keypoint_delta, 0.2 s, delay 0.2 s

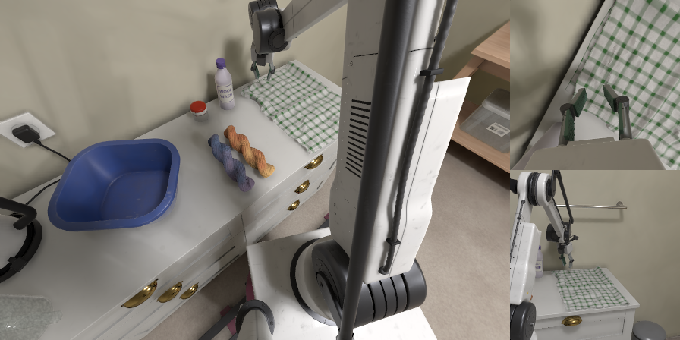R 33 489 749, 4 95 30, 98 2 -20, 35. Camera 1386, 0 86 52, 100 0 0

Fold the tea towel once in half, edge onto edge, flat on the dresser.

R612489514505511468492510433
